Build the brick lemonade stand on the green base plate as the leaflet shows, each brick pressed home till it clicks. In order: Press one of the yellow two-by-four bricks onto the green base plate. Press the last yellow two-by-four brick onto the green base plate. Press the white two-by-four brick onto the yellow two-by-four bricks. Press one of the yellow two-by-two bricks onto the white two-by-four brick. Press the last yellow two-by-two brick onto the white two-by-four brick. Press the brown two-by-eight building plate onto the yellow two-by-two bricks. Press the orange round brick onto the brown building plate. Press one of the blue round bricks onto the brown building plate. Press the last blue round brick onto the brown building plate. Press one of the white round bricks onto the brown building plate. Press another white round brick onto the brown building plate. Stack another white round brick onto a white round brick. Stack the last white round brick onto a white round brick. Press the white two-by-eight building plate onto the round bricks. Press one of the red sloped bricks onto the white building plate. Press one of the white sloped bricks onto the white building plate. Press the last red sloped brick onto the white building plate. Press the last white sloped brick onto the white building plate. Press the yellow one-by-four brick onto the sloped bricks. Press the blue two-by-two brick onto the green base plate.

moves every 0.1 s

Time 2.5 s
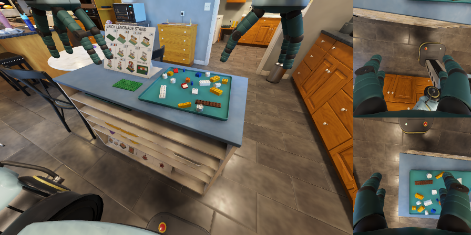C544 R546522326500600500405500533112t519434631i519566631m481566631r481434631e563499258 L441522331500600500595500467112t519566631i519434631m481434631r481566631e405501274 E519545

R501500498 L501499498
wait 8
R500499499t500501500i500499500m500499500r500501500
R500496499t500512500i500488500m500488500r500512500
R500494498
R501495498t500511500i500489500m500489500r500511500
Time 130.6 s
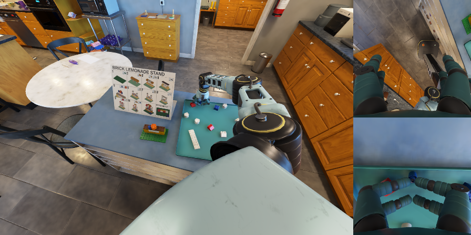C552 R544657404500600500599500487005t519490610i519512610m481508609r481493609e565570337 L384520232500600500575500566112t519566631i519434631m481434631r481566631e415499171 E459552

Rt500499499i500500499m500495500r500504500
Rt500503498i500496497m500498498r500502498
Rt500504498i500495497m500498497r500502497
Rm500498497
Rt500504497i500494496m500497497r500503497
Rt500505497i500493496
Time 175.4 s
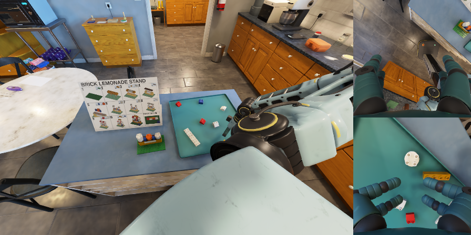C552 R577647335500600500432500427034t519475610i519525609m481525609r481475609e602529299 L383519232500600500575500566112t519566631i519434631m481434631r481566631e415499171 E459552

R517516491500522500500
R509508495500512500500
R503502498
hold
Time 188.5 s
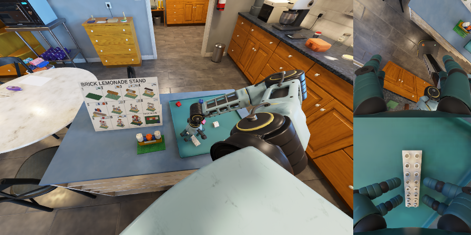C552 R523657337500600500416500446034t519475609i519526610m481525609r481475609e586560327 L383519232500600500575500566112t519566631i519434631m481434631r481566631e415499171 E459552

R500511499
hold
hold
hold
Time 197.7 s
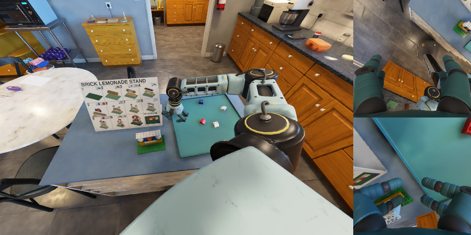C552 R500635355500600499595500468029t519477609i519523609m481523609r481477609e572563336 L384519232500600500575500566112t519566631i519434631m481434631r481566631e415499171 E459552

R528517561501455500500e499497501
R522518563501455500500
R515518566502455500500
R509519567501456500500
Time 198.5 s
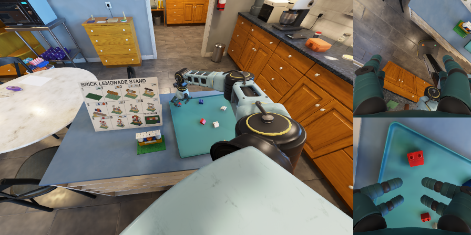C552 R509648396500600498580501560029t519477609i519523609m481523609r481477609e555568340 L384519232500600500575500566112t519566631i519434631m481434631r481566631e415499171 E459552

R494509520502483500500
R497504509502491500500
hold
hold
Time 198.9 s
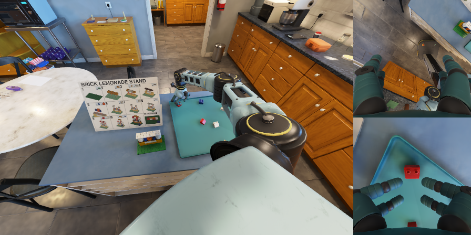C552 R508650401500600499570501571029t519477609i519523609m481523609r481477609e548570340 L384519232500600500575500566112t519566631i519434631m481434631r481566631e416499171 E459552

hold
hold
hold
hold
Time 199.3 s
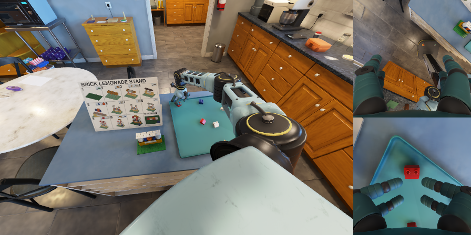C552 R507650401500600500570500571029t519477609i519523609m481523609r481477609e548570340 L384519232500600500575500566112t519566631i519434631m481434631r481566631e415499171 E459552

R499499498
R499499498
hold
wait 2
R501503498
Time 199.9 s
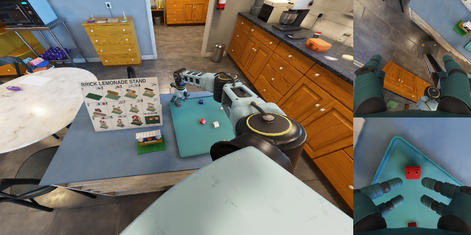C552 R507650401500600500570500571029t519477609i519523609m481523609r481477609e547570341 L384519232500600500575500566112t519566631i519434631m481434631r481566631e415499171 E459552

R502507498
R503512498
R502514499
R501514499
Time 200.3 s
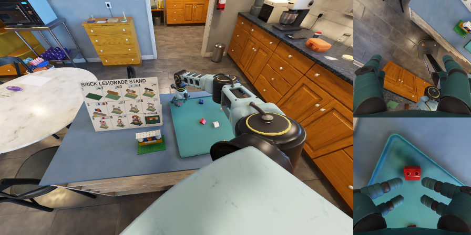C552 R507653401500600500570500571029t519477609i519523609m481523609r481477609e546572340 L384519232500600500575500566112t519566631i519434631m481434631r481566631e415499171 E459552

R501512499
R501508499
hold
hold
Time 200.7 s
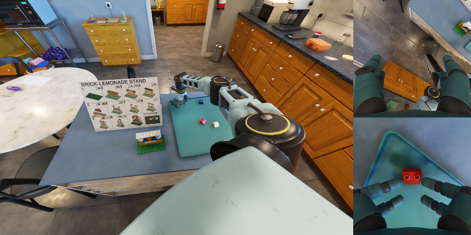C552 R508657401500600500570500571029t519477609i519523609m481523609r481477609e544573340 L384519232500600500575500566112t519566631i519434631m481434631r481566631e415499171 E459552

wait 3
Rt500505500i500495500m500495500r500505500
R500500499
Ri500495500r500505500
Rt500505500i500495500m500495500r500505500
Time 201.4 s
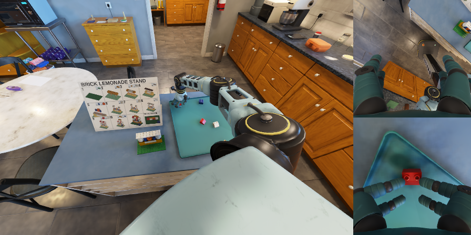C552 R507657401500600500570500571021t519482609i519519609m481519609r481481609e544573340 L384519232500600500575500566112t519566631i519434631m481434631r481566631e415499171 E459552

Rt500500501i500500499m500495500r500505500
Rt500501500i500499500m500499500r500501500
Rt500502498i500495497m500498498r500503498
Rt500504497i500492496m500496496r500505496
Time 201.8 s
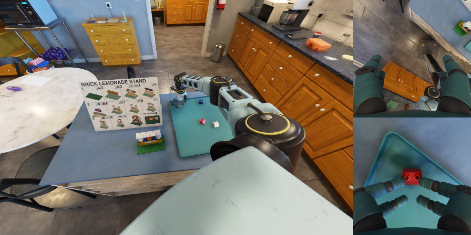C552 R507657401500600500570500571020t519482609i519518609m481515608r481485608e544573340 L384519232500600500575500566112t519566631i519434631m481434631r481566631e415499171 E459552

Rt500505497i500491495m500494496
Rt500506497i500490495r500505497
hold
hold
R501488498
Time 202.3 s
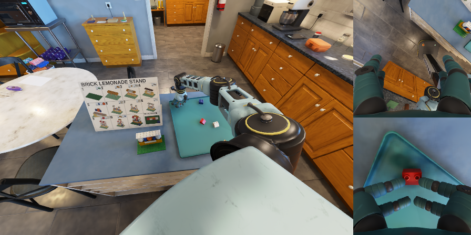C552 R507657401500600500570500571020t519482609i519518609m481510605r481490605e544573340 L384519232500600500575500566112t519566631i519434631m481434631r481566631e415499171 E459552

R500474496
R498457489500502500500
R496447479500504500500
R492442467500507500500
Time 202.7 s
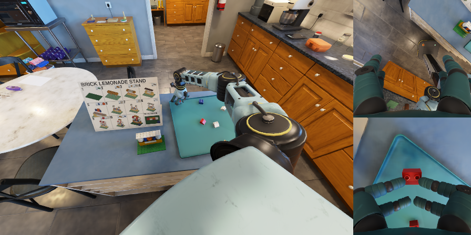C552 R507646398500600501571500570020t519482609i519518610m481510605r481491605e553568340 L384519232500600500575500566112t519566631i519434631m481434631r481566631e415499170 E459552

R488443457499509500500
R483447448499511500500
R478452443499511500500
R474459440499511499500
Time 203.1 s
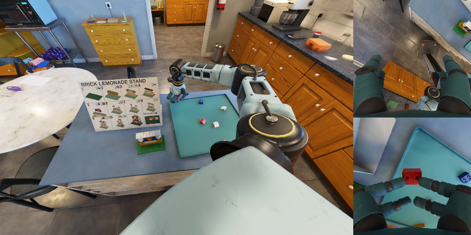C552 R501629384500600502579499562020t519482609i519518610m481510605r481491605e564561339 L384519232500600500575500566112t519566631i519434631m481434631r481566631e415499171 E459552

R470465438498512500500
R466472436498512500500
R462478435498512500500
R459485435499512500500e477501507
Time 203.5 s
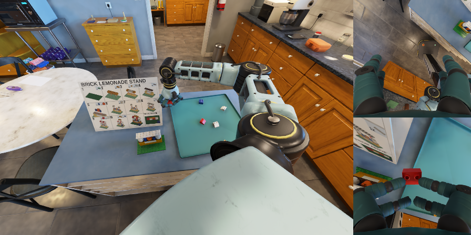C552 R491619364500600501586500551020t519482609i519518610m481510605r481491605e564559340 L384519232500600500575500566112t519566631i519434631m481434631r481566631e415499171 E459552

R456491437499513500500e466502509
R453499438499513500500e460507508
R450505441499513500500e452510507
R449512444499513500500
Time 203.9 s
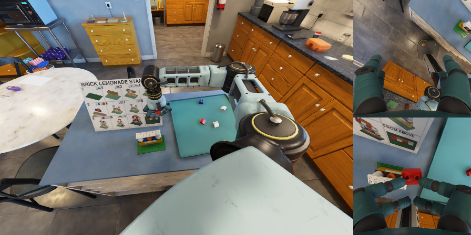C552 R476617344500600501593499538020t519482609i519518610m481510605r481491605e552561342 L384519232500600500575500566112t519566631i519434631m481434631r481566631e415499171 E459552

R448518448499512500500
R450522453499512501500
R455526460499511501500
R464525470500510501500
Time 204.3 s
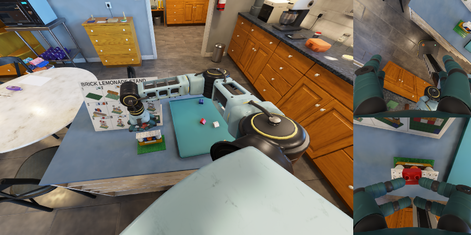C552 R459624328501600500597499525020t519482609i519518610m481510605r481491605e534566342 L384519232500600500575500566112t519566631i519434631m481434631r481566631e416499171 E459552

R474522480500507501500
R485515488
hold
R499502498500501501500
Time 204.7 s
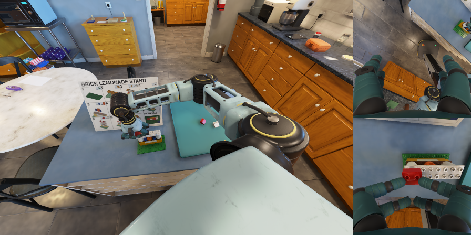C552 R452630323501600500598499519020t519482609i519518610m481510605r481491605e526570339 L384519232500600500575500566112t519566631i519434631m481434631r481566631e416499171 E459552

hold
R501500500
Ri500490493
R501501500
R502503501
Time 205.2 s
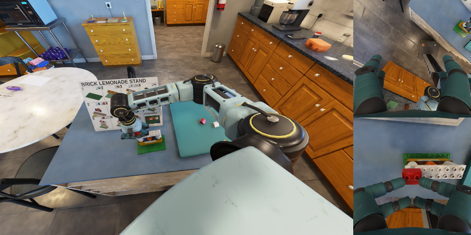C552 R452630323500600500598500518020t519482609i519518610m481510605r481491605e526570339 L384519232500600500575500566112t519566631i519434631m481434631r481566631e416499171 E459552

R503505501501500499500
R502506501
R502505500
hold
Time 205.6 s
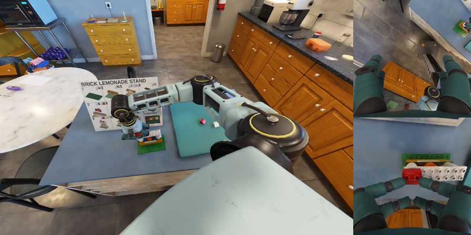C552 R452632324501600501598499518020t519482609i519518609m481510605r481491605e526570339 L384519232500600500575500566112t519566631i519434631m481434631r481566631e416499171 E459552

hold
hold
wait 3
R502500501
hold
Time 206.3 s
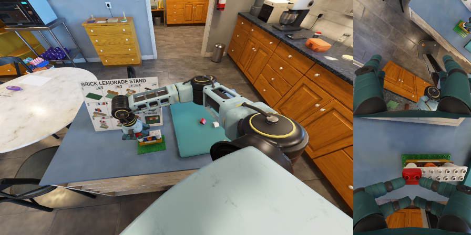C552 R452632324501600501598498518020t519482609i519518609m481510605r481491605e526571339 L384519232500600500575500566112t519566631i519434631m481434631r481566631e416499171 E459552

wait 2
R501499499
R501499498
hold
R501500498
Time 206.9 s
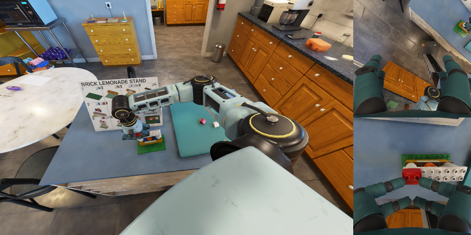C552 R452632324501600501598498518020t519482609i519518609m481510605r481491605e526571339 L384519232500600500575500566112t519566631i519434631m481434631r481566631e416499171 E459552

R501501499
R501503499
R501505500
R501507500
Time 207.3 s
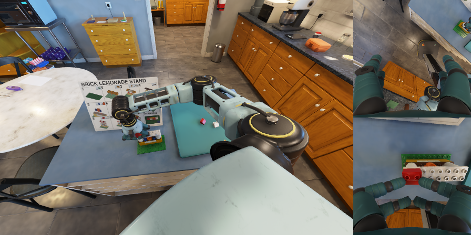C552 R452633323501600501598499518020t519482609i519518609m481510605r481491605e526571339 L384519232500600500575500566112t519566631i519434631m481434631r481566631e416499171 E459552

R501509500
R501510500
hold
R502507500
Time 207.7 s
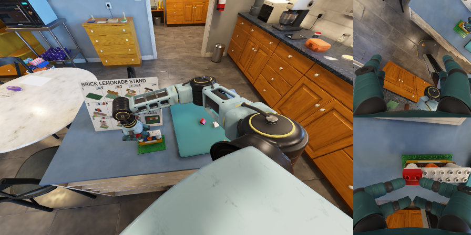C552 R452634324501600501598499518020t519482608i519519608m481510605r481491605e526571339 L384519232500600500575500566112t519566631i519434631m481434631r481566631e415499172 E459552

hold
hold
R502503500t500503499i500494497
R502499500t500500501i500500501
R502498500t500498500i500502500m500502500r500498500
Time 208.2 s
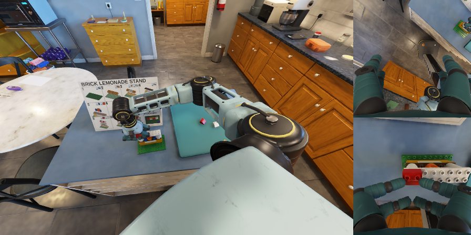C552 R452634324501600501598499518020t519482608i519519608m481510605r481491605e526571339 L383519232500600500575500566112t519566631i519434631m481434631r481566631e415499171 E459552

R502497500t500495500i500505500m500505500r500495500
R502495500t500492502i500508502m500512502r500488502
R502492500i500505501m500512503r500487503
R506485501499500501500m500510504r500489504
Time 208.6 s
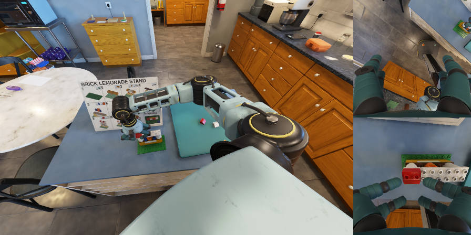C552 R452632324501600501598499518033t519475610i519525609m481520607r481480607e526571339 L384519232500600500575500566112t519566631i519434631m481434631r481566631e416499171 E459552

R514479503t500499500m500507503
R531480508499499501500r500496502
R549486513500498501500
R564494517500497500500m500501501
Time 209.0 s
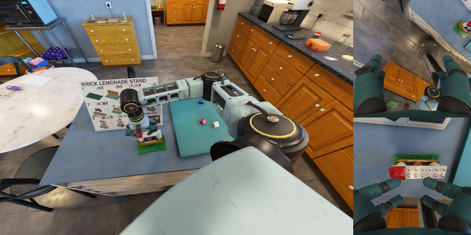C552 R463627326499600501598500519034t519475609i519525609m481525609r481475609e535568341 L384519232500600500575500566112t519566631i519434631m481434631r481566631e416499171 E459552

R573501519500497500500
R577506520499497499500
R578509520499497499500
R578512519
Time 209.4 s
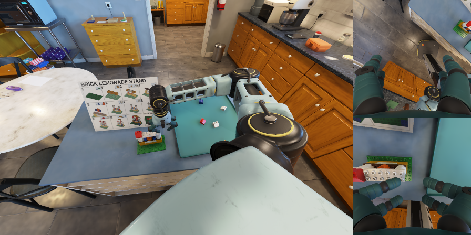C552 R486628333499600500597501523034t519475609i519525609m481525610r481475609e559564340 L384519232500600500575500566112t519566631i519434631m481434631r481566631e415499171 E459552

R577513519500497499500
R577514519
R577515520500497499500
R576516520
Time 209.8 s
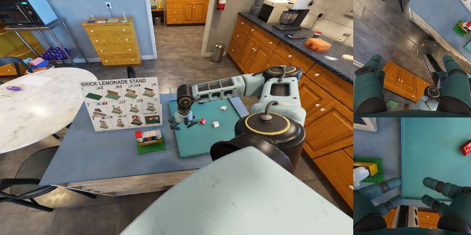C552 R511633340499600500597501526034t519475609i519525609m481525610r481475609e582557330 L384519232500600500575500566112t519566631i519434631m481434631r481566631e415499171 E459552

R575517519500498499500
R575517519500498499500
R575518519500497499500
R575519519e522479470
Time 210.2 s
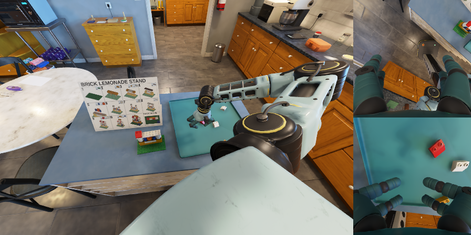C552 R535639346500600500596500528034t519475609i519525609m481525610r481475609e595548319 L383519232500600500575500566112t519566631i519434631m481434631r481566631e415499171 E459552

R574520519501497500500e518483473
R570520518
R564520516501497500500
R551519513
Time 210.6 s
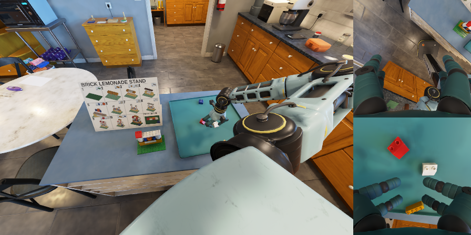C552 R558647352499600500595501531034t519475609i519525609m481525610r481475609e599543311 L383520232500600500575500566112t519566631i519434631m481434631r481566631e415499171 E459552

R539516509
R523511505500499499500
hold
hold
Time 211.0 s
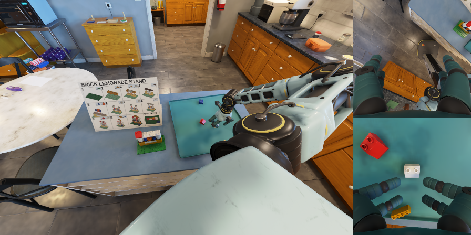C552 R565650354500600500595500532034t519475609i519525609m481525610r481475609e600543310 L383520232500600500575500566112t519566631i519434631m481434631r481566631e415499171 E459552

hold
hold
R500499499
hold
R499499499
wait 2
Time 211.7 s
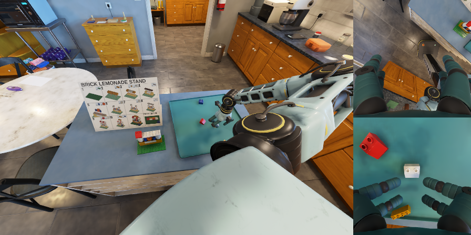C552 R565650354500600500595500532034t519475609i519525609m481525610r481475609e600543311 L383520232500600500575500566112t519566631i519434631m481434631r481566631e415499171 E459552

hold
hold
R500503498t500501499i500498499m500498499r500502499
R500507498501500500500t500503499i500495498m500495498r500505498
R500511499t500501499i500498499m500498499r500502499
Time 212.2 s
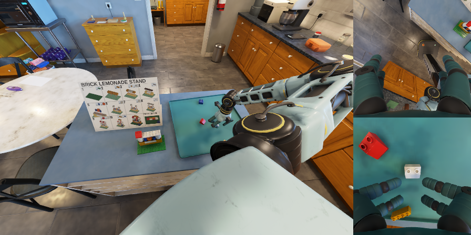C552 R565652354500600500595500532030t519476609i519523608m481523609r481477608e599543311 L383520232500600500575500566112t519566631i519434631m481434631r481566631e415499171 E459552

R501514499t500504499i500495498m500495498r500505498
R501514499t500500501i500501501m500501501r500499501
R500512498t500500501
R500508499m500502501
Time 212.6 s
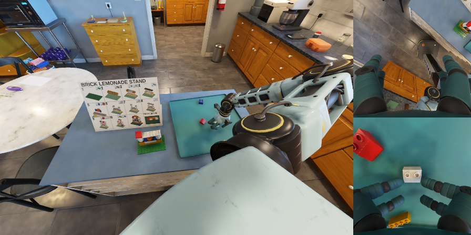C552 R565656354500600500595500532029t519477609i519522609m481522609r481478609e598545313 L383520232500600500575500566112t519566631i519434631m481434631r481566631e415499171 E459552

hold
hold
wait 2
Rt500505500i500495500m500495500r500505500
R500500499
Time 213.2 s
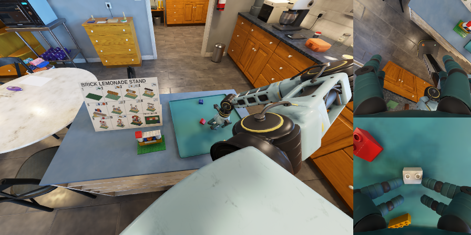C552 R565657354500600500595500532028t519478609i519522609m481522609r481478609e598546314 L383520232500600500575500566112t519566631i519434631m481434631r481566631e415499171 E459552

Rt500505500i500495500m500495500
Rt500505500i500495500m500495500r500505500
R501500499t500505500i500498500m500495500r500505500
Rt500501499i500498499m500499499r500501499
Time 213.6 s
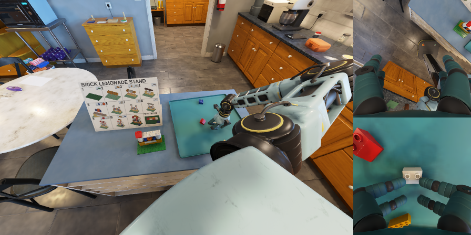C552 R565657354500600501595500532020t519483610i519519610m481516609r481484609e598546314 L383520232500600500575500566112t519566631i519434631m481434631r481566631e415499171 E459552

Rt500503497i500494496m500497497r500503497
Rt500504496i500491494m500495496r500505496
Rt500505496i500491494m500494496
Rt500506496r500505497
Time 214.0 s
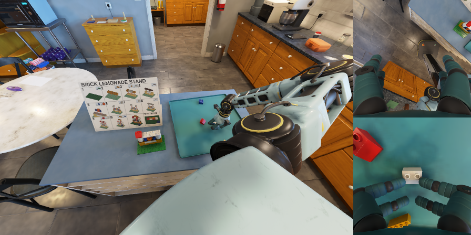C552 R565657354500600501595500532020t519482609i519518609m481512606r481488606e598546314 L383520232500600500575500566112t519566631i519434631m481434631r481566631e415499171 E459552

Ri500491495r500503499
Rm500499500
R499493499
R498481499
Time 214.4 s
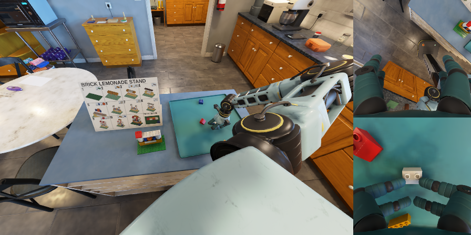C552 R565657354500600500595500532020t519482609i519518609m481510605r481491605e598545314 L383520232500600500575500566112t519566631i519434631m481434631r481566631e415499171 E459552

R488469500
R471462500500501500500
R453461499499502500500
R439463498499503500500
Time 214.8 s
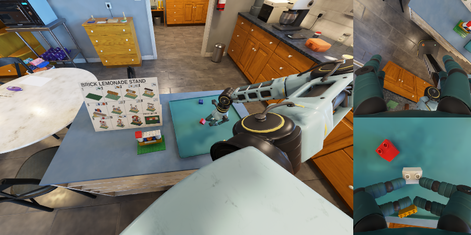C552 R558646354500600500595500531020t519483608i519519609m481510605r481491605e599543312 L383520232500600500575500566112t519566631i519434631m481434631r481566631e415499171 E459552

R432467496500503500500
R428470494500503500500
R426473490
R426475487500502501500
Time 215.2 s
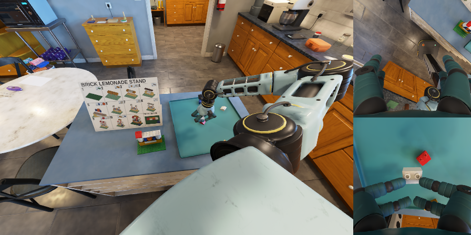C552 R535636353500600500596499528020t519483608i519519609m481510605r481491605e595548319 L383520232500600500575500566112t519566631i519434631m481434631r481566631e415499171 E459552

R426477484500503501500
R427479482
R427480480500503500500
R427482477e448523534
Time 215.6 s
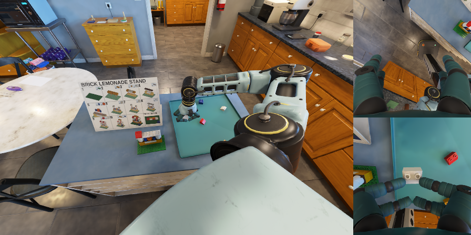C552 R511629348500600500597500525020t519483608i519519609m481510605r481491605e583556330 L383520232500600500575500566112t519566631i519434631m481434631r481566631e415499171 E459552

R427484474500503500500t500506497i500490494e441519532
R428485472
R429487469500503501500
R430490467
